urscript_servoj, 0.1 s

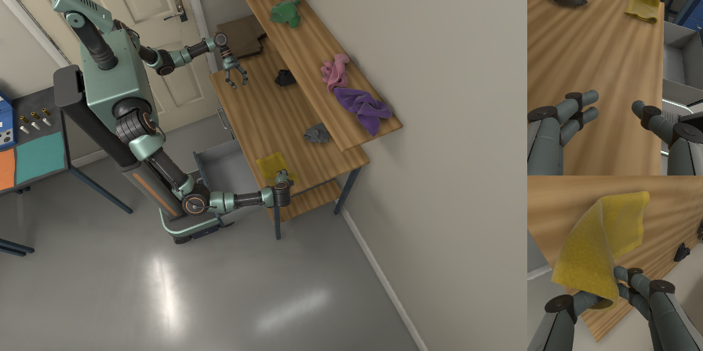R joints 14 39 69 81 -79 -102, 532 -387 913, 30 61 -73, 0 77 64, 2, tips 0 -13 147, 12 6 148, -12 6 147. L joints 16 21 77 67 -90 14, 521 221 910, 10 -72 -68, -96 -24 12, 40, tips 0 29 145, 12 -28 146, -12 -28 146. Torso joints 807. Base. Camera 307 -939 2148, 10 43 -90, 93 -35 -6
servoj([0.2371, 0.6892, 1.2102, 1.4135, -1.3769, -1.7805]) # right
rq_move(252) # right
set_thumb([0.000, -0.013, 0.147]) # right
set_index([0.012, 0.006, 0.148]) # right
set_middle([-0.012, 0.006, 0.147]) # right
servoj([0.2797, 0.3729, 1.3446, 1.1759, -1.5769, 0.2491]) # left
rq_move(175) # left
set_thumb([0.000, 0.029, 0.145]) # left
set_index([0.012, -0.028, 0.146]) # left
set_middle([-0.012, -0.028, 0.146]) # left
set_torso([0.807])
set_base([0.000, 0.000, 0.0000])

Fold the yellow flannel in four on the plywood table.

servoj([0.2541, 0.6992, 1.1718, 1.4233, -1.3863, -1.8083]) # right
rq_move(255) # right
set_thumb([0.000, 0.014, 0.132]) # right
set_index([0.012, -0.016, 0.137]) # right
set_middle([-0.012, -0.012, 0.137]) # right
servoj([0.2794, 0.3727, 1.3456, 1.1753, -1.5770, 0.2497]) # left
set_base([-0.001, 0.009, 0.0000])
